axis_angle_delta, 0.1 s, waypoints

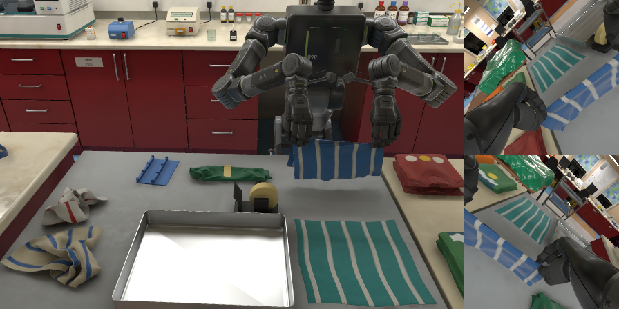R 555 -117 956, 1 0 -100, 100 6 1, 0, tips 11 46 121, 23 51 124, 4 57 125, -12 50 122, -28 52 109. L 554 98 955, 2 0 -100, -100 6 -2, 0, tips 15 -44 122, 18 -58 125, 4 -55 124, -12 -53 122, -28 -55 110. Base. Camera 1604 -273 1520, -86 -5 -51, -5 100 0

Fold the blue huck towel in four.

right position: -4.2 0.0 0.0; rotation: 0.05 0.99 0.16 0.3; thumb: 0.8 2.7 -1.6; index: -0.3 -1.5 -0.8; middle: 0.1 -1.0 -0.5; ring: 0.0 0.1 0.0; little: 0.0 0.0 0.0
left position: -4.1 0.0 -0.1; rotation: 0.07 0.14 -0.99 1.0; thumb: 0.4 -2.7 -1.5; index: 0.2 1.8 -0.8; middle: 0.1 0.7 -0.3; ring: 0.0 0.0 0.0; little: 0.0 0.0 0.0
base: 0.0 -0.1 0.0
